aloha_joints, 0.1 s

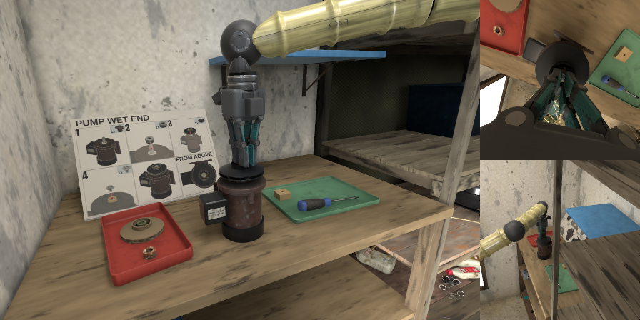R joints 121 17 60 78 124 79 51, 847 -6 200, 0 0 -100, -4 -100 0, 9. Torso joints 527. Camera 392 316 365, 79 -54 -30, -57 -82 -3
[2.116, 0.302, 1.041, 1.357, 2.163, 1.378, 0.891, 0.08, 0.527]

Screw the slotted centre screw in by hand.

[2.153, 0.268, 0.973, 1.349, 2.227, 1.340, 1.325, 0.00, 0.526]
